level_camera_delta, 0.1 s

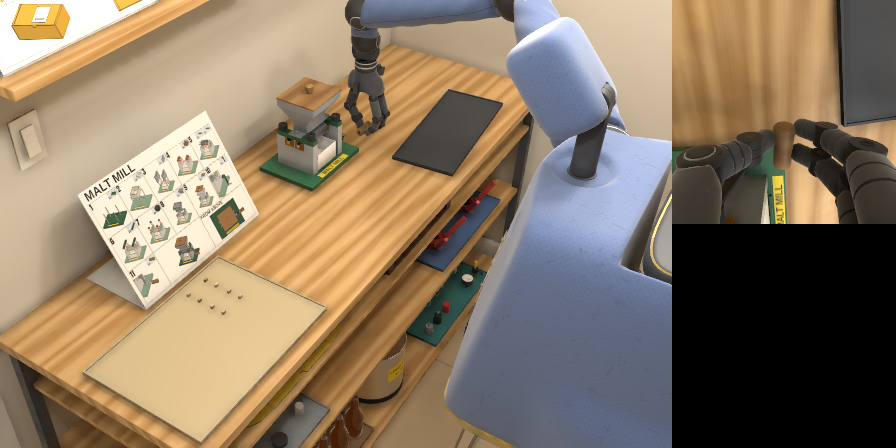R 95 1222 1977, 3 100 -2, 77 -4 -63, 16, tips 0 -20 175, 15 19 177, -15 18 177. Base. Camera 1297, 0 63 78, 100 -1 0

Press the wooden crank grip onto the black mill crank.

R466507545507491499486t500525489i500480492m500481493 B500500500
